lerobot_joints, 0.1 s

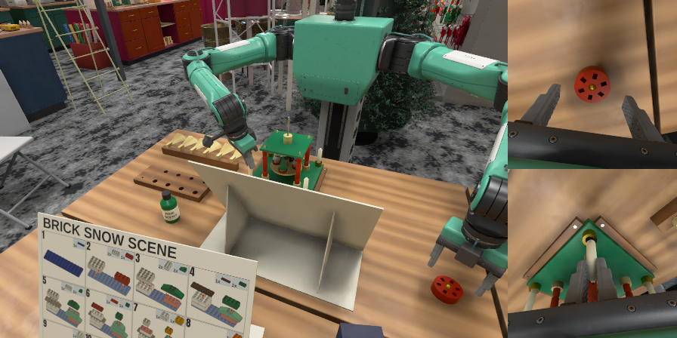R joints 86 26 -91 82 -76 88 84, 610 -80 99, -26 14 -95, -48 -88 0, 12. L joints 94 48 -110 58 102 -77 -9, 716 503 65, 0 0 -100, 30 95 0, 82. Torso joints 528. Base. Camera 1243 337 606, -69 -44 -57, -52 85 -3
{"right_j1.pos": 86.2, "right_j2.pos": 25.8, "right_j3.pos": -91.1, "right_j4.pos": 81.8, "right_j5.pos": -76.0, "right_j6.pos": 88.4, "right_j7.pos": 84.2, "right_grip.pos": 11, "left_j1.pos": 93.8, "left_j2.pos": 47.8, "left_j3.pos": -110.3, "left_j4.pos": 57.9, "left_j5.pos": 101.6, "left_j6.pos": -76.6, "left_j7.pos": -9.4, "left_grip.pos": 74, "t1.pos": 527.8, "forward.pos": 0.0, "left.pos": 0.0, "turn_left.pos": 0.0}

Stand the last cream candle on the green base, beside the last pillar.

{"right_j1.pos": 86.1, "right_j2.pos": 26.0, "right_j3.pos": -91.0, "right_j4.pos": 82.1, "right_j5.pos": -76.0, "right_j6.pos": 88.0, "right_j7.pos": 84.6, "right_grip.pos": 0, "left_j1.pos": 93.8, "left_j2.pos": 47.9, "left_j3.pos": -110.3, "left_j4.pos": 58.0, "left_j5.pos": 101.6, "left_j6.pos": -76.6, "left_j7.pos": -9.3, "left_grip.pos": 74, "t1.pos": 527.6, "forward.pos": 0.0, "left.pos": 0.1, "turn_left.pos": 0.0}
